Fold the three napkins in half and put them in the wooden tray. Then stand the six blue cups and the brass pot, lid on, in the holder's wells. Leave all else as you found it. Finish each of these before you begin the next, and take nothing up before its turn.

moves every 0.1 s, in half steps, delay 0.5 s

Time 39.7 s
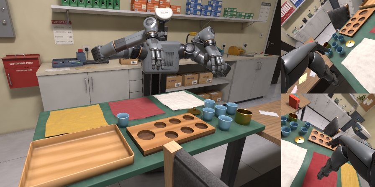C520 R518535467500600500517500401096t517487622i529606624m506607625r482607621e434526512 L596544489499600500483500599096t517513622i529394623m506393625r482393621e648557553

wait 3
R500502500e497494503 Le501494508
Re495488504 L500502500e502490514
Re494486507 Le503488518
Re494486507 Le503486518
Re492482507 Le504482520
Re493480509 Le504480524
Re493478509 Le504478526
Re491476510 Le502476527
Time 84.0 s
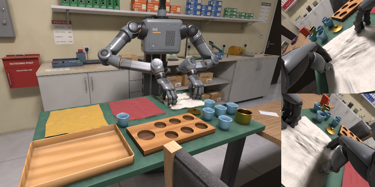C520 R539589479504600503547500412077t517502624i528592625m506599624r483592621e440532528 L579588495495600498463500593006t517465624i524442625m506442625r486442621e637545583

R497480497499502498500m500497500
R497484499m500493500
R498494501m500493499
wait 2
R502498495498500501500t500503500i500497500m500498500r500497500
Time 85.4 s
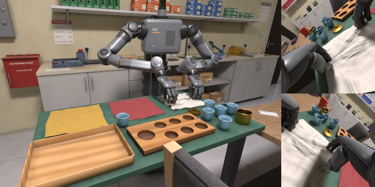C520 R539585476506600500547498412053t517512624i527580625m506582624r484580621e439531527 L579588495496600499463500593006t517465624i524442625m506442625r486442621e637545583

Rt500508499i500495499m500498499
Rt500502500i500498500m500499500
Rt500499500i500501500
hold
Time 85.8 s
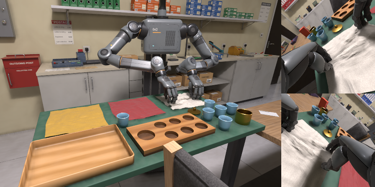C520 R539585476506600500547498412046t517515624i526578625m506579625r485578621e440531527 L579588495495600499463500593006t517464624i524442625m506442624r486442621e637545583

hold
R500514500
R500524500
R500518500
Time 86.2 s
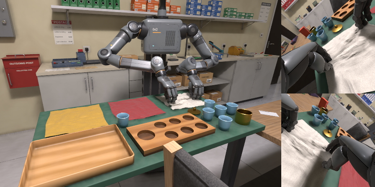C520 R539585476506600500547497412041t517519624i526575625m506577624r485578621e440531527 L579588495495600499463500593006t517464624i524442625m506442624r486442621e637545583

R500506500500502500500
hold
hold
hold
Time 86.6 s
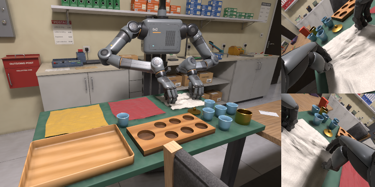C520 R539587476506600500547498412044t517517624i526577625m506577624r485578621e440532528 L579588495495600499463500593006t517464624i524442625m506442624r486442621e637545583

R500502500
R500504500 Lt501500500
R500504500
R500504500
R500506500
Lt499500500
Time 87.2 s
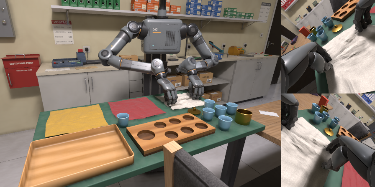C520 R539588476506600500546498411044t517517624i526577625m506577624r485578621e440533528 L579588495495600499463500593006t517464624i524442625m506442624r486442621e637545583

Lm500499501
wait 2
R500504500t500502500i500499500r500495500
Rt501506500i500497500m500498500r501494500
Rt501510499i500494500m500497500
Rt501511498i500494499m500497499r500497500
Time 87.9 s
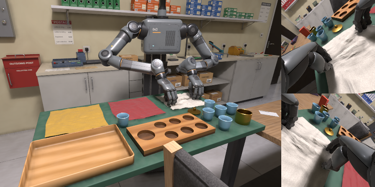C520 R539589476506600500546498411044t517517623i526577625m506577624r485578621e440533528 L579588495495600499463500593006t517464624i524442625m506442625r486442621e637545583

R501506497t501510499m500497500r500497500
Rt500505500i500498500r500496500
R500504496t500503500r500498500
R500504496500500500500t501500500i500502501r500501500
R500504496t500497500i500503500m500501500r500505500
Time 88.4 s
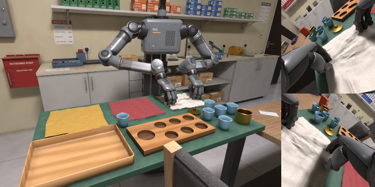C520 R539589476505600501546498411035t517522623i526572624m506575624r485572621e440533528 L579588495496600499463500593006t516464624i524442625m506442625r486442621e637545583

R500504496t500496500i500504500
Rt500498500i500501500m500500501r500502500
R501504497m500499500 Lm500499500
R501504497t500500501m500500501r500498500
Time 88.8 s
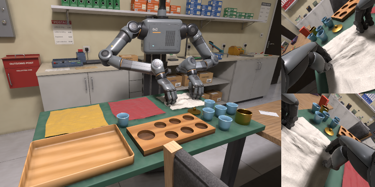C520 R540589476506600501546498411032t517523623i526570624m506573624r485569621e441533528 L579588495496600498463500593006t516464624i524442625m506442625r486442621e637545583

R501504497t500505500i500498500m500499500r500495500
Rt500510498i500496499m500498499
R501506497t501512498i500495499m500497499r500496500
Rt501512498i500496499
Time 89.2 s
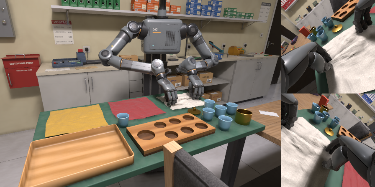C520 R540589475506600501546498411036t517520623i526573625m506572625r485573621e441533528 L579588495495600499463500593006t516464624i524442625m506442625r486442621e637545583

R500504496
R502502495t500507499i500498500m500498500r500498500 Lm500501500
Ri500498500m500498500r500498500
R500504496t500502500r500498500
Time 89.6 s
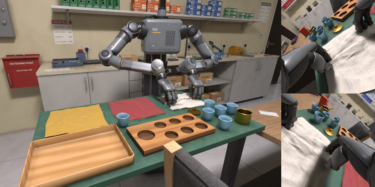C520 R540589475505600501546498411030t517524623i526569624m506571624r486568621e441533527 L579588495495600499463500593006t516464624i524442625m506442624r486442621e637545583

Rt500500501r500498500
Rm500499500r500498500
R501504497t500499501i500500501r500498500
Rm500499501r500498500
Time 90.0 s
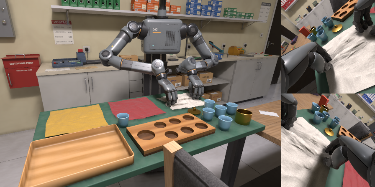C520 R540589475505600501546498411019t517532622i525567624m506568624r486566621e442533527 L579588495495600499463500593006t516464624i524442625m506442624r486442621e637545583

R501506497t500498501r500498500 Lm500499500
R500504496t500498500r500499500
Rt500498500r500502500
Rt499497500r500504500
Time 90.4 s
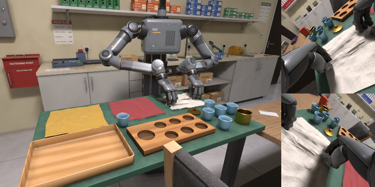C520 R541589474506600500546498411018t517532623i525566624m506567624r486564621e442533527 L579588495495600499463500593006t516464624i524442625m506442625r486442621e637545583

R499506498i500501500r500504500 Lm500500501
Rt500501500i500499500r500498500
R499504498t500505499i500497499m500499499r500495500
Rt500509498i500495499m500498499
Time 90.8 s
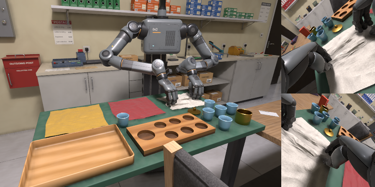C520 R541589474506600501546498411020t517529623i525566624m506566624r486562621e442533527 L579588495495600499463500593006t516464624i524442625m506442624r486442621e637545583

R501506497t500509498
Rm500498500
R499504498i500498500
R499504498t501504499m500498500r500499500
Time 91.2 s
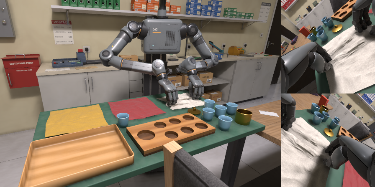C520 R541589474506600501546498411020t517529623i525565624m506566624r486563621e442533527 L579588495495600499463500593006t516464624i524442625m506442625r486442621e637545583

R499504498i500498499 Lm500499500
Rm500498500r500498500
R499506498t500501500i500499500
Rt500500501i500500501m500499501
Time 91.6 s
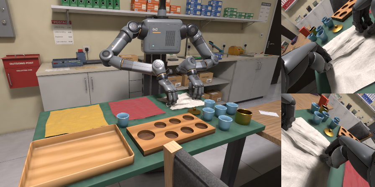C520 R541589473506600500546498411010t517536621i525561624m506563623r486561621e442534527 L579588495495600499463500593005t516464624i524442625m506442625r486442621e637545583

Rt500500501i500501501
Rt500499501r500499500
R500506500r500498500
Rt500498500
Rt500497501
hold
R498506501t499497501i500501500
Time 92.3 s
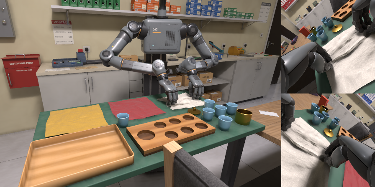C520 R541589473506600500546497411007t517537622i525560624m506561624r486558621e443534526 L579588495495600499463500593006t516464624i524442625m506442625r486442621e637545583

hold
Rt499496501
Ri500501501r500502500
R498504501t500495502m500501501r500505500
Rr500505500
Rt500498501i500499500r500500501
Rt500504499i500496499m500498500r500495500
Rt500507498i500494498m500497499
Rt500505499i500497499m500498499
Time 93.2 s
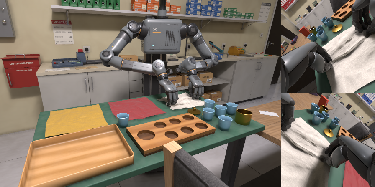C520 R541589473506600500546498411010t517536623i525562625m506561624r486558621e443534526 L579588495495600499463500593006t516464624i524442625m506442624r486442621e637545583

Rt501506498i500497499m500497499
Rt501507498i500497499m500497499r500499500
hold
Rt500505499
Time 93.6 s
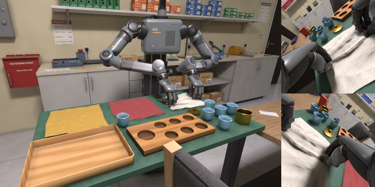C520 R541589473506600500546498411006t517538622i525559624m506561625r487557621e443534526 L579588495495600499463500593006t516464624i524442625m506442624r486442621e637545583

Rt501506498i500497499m500499500r500499500
Rt501507498
Ri500496500m500498500r500499500
R500506500
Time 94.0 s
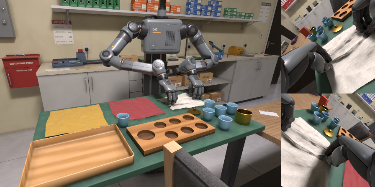C520 R541589473506600500546498411000t517541622i524557623m506557623r487555621e443534526 L579588495495600499463500593006t516464624i524442625m506442624r486442621e637545583

Ri500496499r500499500
R500504500t501508497i500495498m500497499r500498500
hold
hold
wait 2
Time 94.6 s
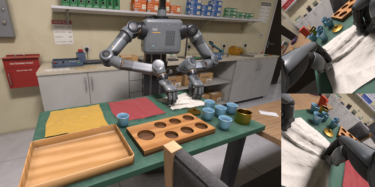C520 R541589473506600500546498411000t517542622i524556624m506556624r487554621e443534526 L579588495495600499463500593006t516464624i524442625m506442624r486442621e637545583

Lt500495500i500505500m500505500r500504500
hold
L500502500t500495500i499505500m500505500r500505500
Lt500494500i499506500m500506500r500505500
Li499507499m500501499r500505500
Lt500493499m500501499r500505500
Lt501490497i499507498m500505498
Lt502486495i499509497m500507498
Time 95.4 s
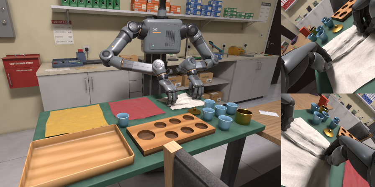C520 R541589473506600500546498411000t517542622i524556624m506556624r487553621e443534526 L579588495496600498463500593001t516462624i524445625m506444625r487445621e637545583

Lt503482493i499511496m500508497r500501500
hold
hold
hold
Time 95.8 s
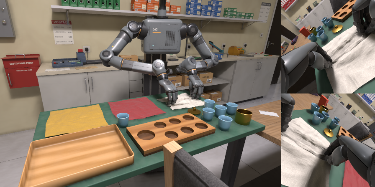C520 R541589473506600500546498411000t517542622i524556624m506556624r487553621e443534526 L579588495495600498463500593000t516461625i524447626m506444625r487451621e637545583

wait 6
R500500500 L501500497
R498494501 L501494497
R498486501503500501500 L501486497
R497478503 L501478497
R497472503 L501476497
R497472503 L501476497
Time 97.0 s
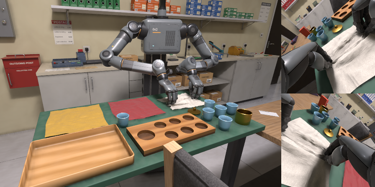C520 R541589473506600500546498411000t517542622i524556624m506556624r487553621e443534526 L579588495495600499463500593000t516461625i524448626m506448625r487452621e637545583

R499472503503498501500 L501476497
R498476501 L499478498
R498480501 L500482500
R498488501 L500488500
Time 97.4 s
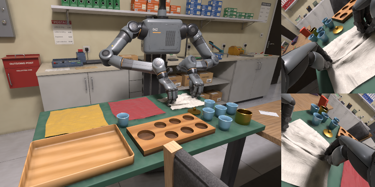C520 R541585473505600502546499411000t517542622i524556624m506555623r487553621e442532526 L579585494495600499463500593000t516461624i524447626m506448625r487452621e637545582

R498494501 L500494500
hold
hold
L502500499
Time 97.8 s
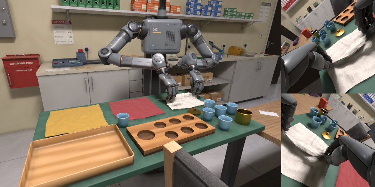C520 R540580474505600503547500412000t517542622i524556624m506555623r487553621e441530524 L580580494495600499463500593000t516461624i524447626m506448625r487452621e637545581

R500498500 L502498499498500501500
R500490500 L500490500
R500478500 L500480500
R500468500 L500470500
R500460500 L501460497e507492484
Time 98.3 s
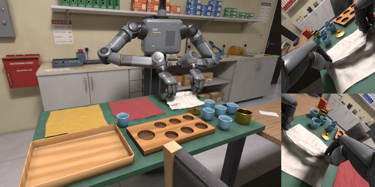C520 R540579474505600503547500412000t517542622i524556624m506555623r487553621e440529524 L579579494495600499463499593000t516461624i524447626m506448625r487452621e637545581

R500454500 L503454497
R498452501 L502452495
R498452501e497478486 L502452495
R499452498e498476484 L504450494
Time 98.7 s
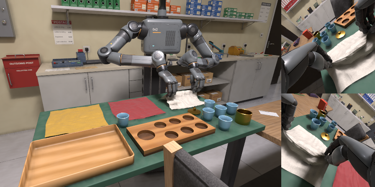C520 R540575474505600503547500412000t517542622i524556624m506555623r487553621e440528523 L580575494495600498463500593000t516461624i524448626m506448625r487452621e638544580

R501454497 L505452491
R504452494 L506452489
R505452487 L507454486
R507454484 L507454486
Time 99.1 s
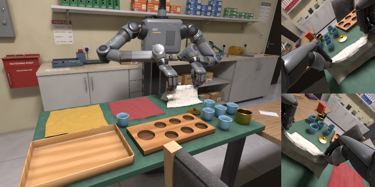C520 R540565474505600503547500412000t517542622i524556624m506555623r487553621e439524521 L580565493495600498463500593000t516461624i524448626m506448625r487452621e638543576

R508456482 L507456484
R508460482 L508460484
R507470484 L507470486
R505478487 L505478491
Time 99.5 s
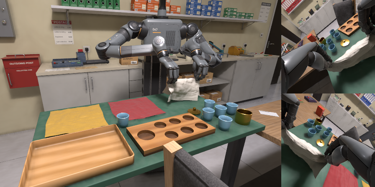C520 R540555473505600503547500412000t517542622i524556624m506555623r487553621e440520517 L581555491495600498463500593000t516461624i524448626m506448625r487452621e638542570

R501488493 L504488494
hold
hold
hold
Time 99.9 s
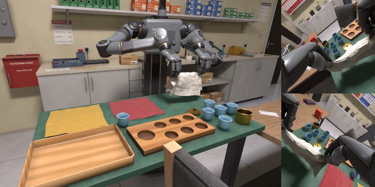C520 R542546469505600503547500412000t517542622i524556624m506555623r487553621e443517513 L583546487495600498463500593000t516461624i524448626m506448625r487452621e637541564

hold
hold
hold
hold
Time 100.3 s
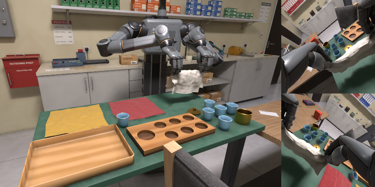C520 R543543467505600503547500412000t517542622i524556624m506555623r487553621e443516513 L584543486495600498463500593000t516461624i524447626m506448625r487452621e636540563

hold
hold
R500498500
hold
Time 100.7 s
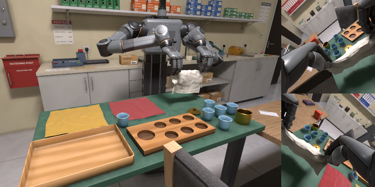C520 R543544467505600503547500412000t517542622i524556624m506555623r487553621e443516513 L584543486495600498463500593000t516461624i524448626m506448625r487452621e636540563

B500500498
B500500496
B500500493
B500500490
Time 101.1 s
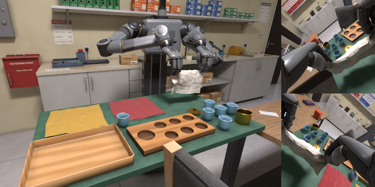C520 R542544467505600503547500412000t517542622i524556624m506555623r487553621e443516513 L584544486495600498463500593000t516461624i524447626m506448625r487452621e636540563

B500500488
B500500487
B500500486
B500500485
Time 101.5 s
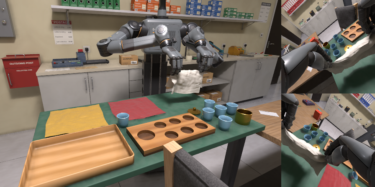C520 R542543467505600503546500411000t517542622i524556624m506555623r487553621e443516513 L583544486495600498464500593000t516461624i524448626m506448625r487452621e636540562

B500500484
B500500483
B500500483
B500500483
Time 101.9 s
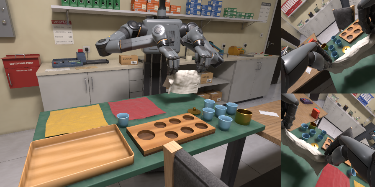C520 R537543467505600502543500410000t517542622i524556624m506555623r487553621e439516517 L579544484495600498467500594000t516461624i524448626m506448625r487452621e635540558

B500500484
B500500485
B500500486
B500500487
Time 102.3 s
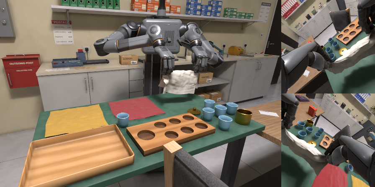C520 R530543467505600502538500408000t517542622i524556624m506555623r487553621e435516522 L573544482495600498472500596000t516461624i524448626m506448625r487452621e633540553

B500500489
B500500491
L501500502 B500500493
B500500495
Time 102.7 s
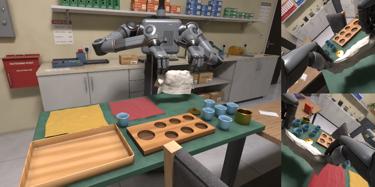C520 R524543467505600502534500406000t517542622i524556624m506555623r487553621e432516527 L567544480495600499477500597000t516461624i524448626m506448625r487452621e630540548

hold
hold
hold
hold
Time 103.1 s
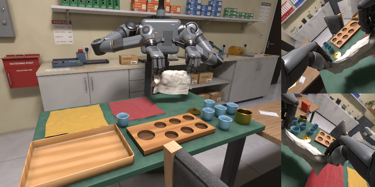C520 R520543468505600502531500405000t517542622i524556624m506555623r487553621e430516530 L563544479495600499480500598000t516461624i524448626m506448625r487452621e629540546

hold
hold
hold
hold
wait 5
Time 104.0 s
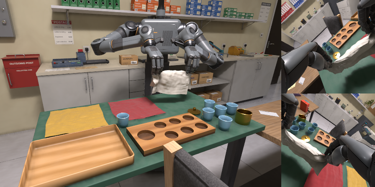C520 R519543468505600502530500405000t517542622i524556624m506555623r487553621e430516530 L563544479495600499480500598000t516461624i524448626m506448625r487452621e629540545

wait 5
B499500500
B490500500
B476500500
B466500500
B466500500
B476500500
B490500499
B500500492
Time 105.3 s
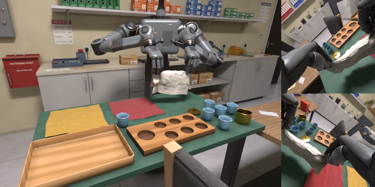C520 R519544470505600502530501405000t517542622i524556624m506555623r487553621e430516535 L563544481495600500480499598000t516461624i524448626m506448625r487452621e629540550

B502500481
B501500468
L495494509 B500500458
R495496509 B500500449
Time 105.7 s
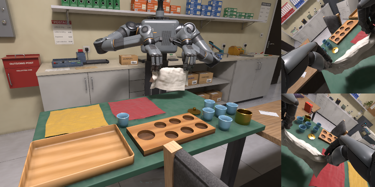C520 R519542485505600501530499405000t517542622i524556624m506555623r487553621e430516546 L563542497495600498480501598000t516461624i524448626m506448625r487452621e629540561

B500500442
B500500436
R499500498 Lt503482494 B500500430
B500500424
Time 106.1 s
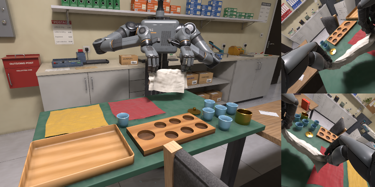C520 R511544484505600502524500403000t517542622i524556624m506555623r487553621e424516554 L555544492494600499487500599000t516461624i524448626m506448625r487452621e624540552

B500500422
L498500501 B500500421
B500500422
B500500424
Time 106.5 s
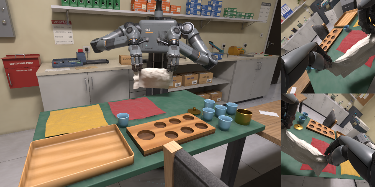C520 R487544490505600501506500400000t517542622i524556624m506555623r487553621e415516576 L533544490495600500505500600000t516461624i524448626m506448625r487452621e610540536

B500500429
B500500434
B500500441
B500500449
